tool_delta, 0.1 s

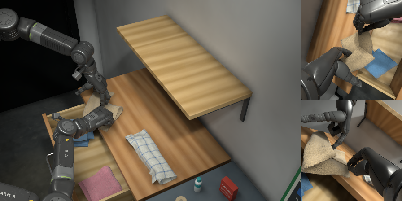R -178 960 917, 37 84 39, 58 -54 61, 0, tips 15 42 124, 24 50 125, 6 50 125, -10 42 60, -21 40 54. L -257 941 1033, -44 90 7, -89 -44 14, 96, tips 15 12 123, 23 -105 124, 6 -106 125, -10 -40 66, -21 -39 60. Base. Camera 1771, 0 68 73, 100 1 0

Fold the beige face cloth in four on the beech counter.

R505491502500500500501t500502499i499498499m500498499r500500500l500500500 L500500500t500500499i500501500m500500500r500500500l499500499
